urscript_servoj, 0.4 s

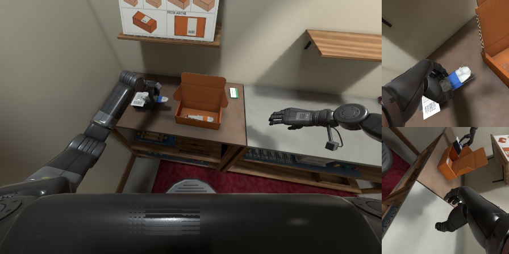R joints 32 91 -57 102 123 -34 -89, 388 -432 893, 32 -12 -94, 36 93 0, 69, tips 15 5 125, 21 89 126, 4 89 125, -13 90 122, -27 89 109. L joints 41 26 -33 83 31 -70 16, 590 203 872, 0 0 -100, -98 18 0, 41, tips 15 -18 125, 21 -74 126, 4 -74 125, -13 -72 122, -27 -69 110. Torso joints 335. Base. Head 0 58. Camera 67 -2 1411, 52 0 -86, 0 -100 0
servoj([0.5625, 1.5866, -0.9902, 1.7882, 2.1464, -0.5988, -1.5493]) # right
rq_move(72) # right
set_thumb([0.015, 0.005, 0.125]) # right
set_index([0.021, 0.089, 0.126]) # right
set_middle([0.004, 0.089, 0.125]) # right
set_ring([-0.013, 0.090, 0.122]) # right
set_little([-0.027, 0.089, 0.109]) # right
servoj([0.7163, 0.4580, -0.5736, 1.4544, 0.5374, -1.2278, 0.2879]) # left
rq_move(145) # left
set_thumb([0.015, -0.018, 0.125]) # left
set_index([0.021, -0.074, 0.126]) # left
set_middle([0.004, -0.074, 0.125]) # left
set_ring([-0.013, -0.072, 0.122]) # left
set_little([-0.027, -0.069, 0.110]) # left
set_torso([0.335])
set_base([0.000, 0.000, 0.0000])
set_head([0.0004, 1.0133])

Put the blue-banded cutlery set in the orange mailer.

servoj([0.5624, 1.5869, -0.9904, 1.7883, 2.1483, -0.5983, -1.5512]) # right
rq_move(71) # right
set_index([0.021, 0.088, 0.125]) # right
set_little([-0.028, 0.092, 0.108]) # right
servoj([0.7696, 0.3885, -0.6073, 1.3744, 0.5541, -1.2080, 0.2325]) # left
rq_move(185) # left
set_thumb([0.015, -0.030, 0.123]) # left
set_index([0.021, -0.067, 0.125]) # left
set_middle([0.004, -0.070, 0.124]) # left
set_ring([-0.013, -0.070, 0.122]) # left
set_base([0.001, -0.009, 0.0674])
